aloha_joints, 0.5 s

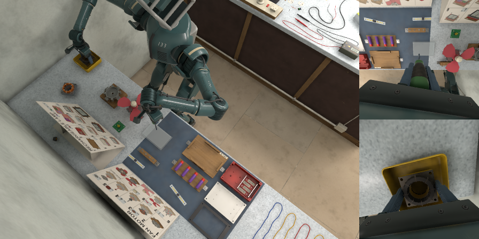R joints 102 75 -122 103 -93 68 18, 408 -411 37, 2 0 -100, 17 -99 1, 78. L joints 125 66 -98 106 111 -110 39, 387 331 320, 0 1 -100, -5 -100 -1, 29. Torso joints 366. Base. Camera 598 780 1422, -25 -31 -92, -77 64 0
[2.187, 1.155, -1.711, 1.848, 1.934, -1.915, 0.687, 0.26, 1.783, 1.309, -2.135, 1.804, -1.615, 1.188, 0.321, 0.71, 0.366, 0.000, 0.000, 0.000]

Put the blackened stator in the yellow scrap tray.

[2.188, 1.152, -1.711, 1.846, 1.935, -1.916, 0.687, 0.01, 1.768, 1.300, -2.138, 1.786, -1.600, 1.186, 0.308, 0.84, 0.366, 0.000, 0.000, 0.000]
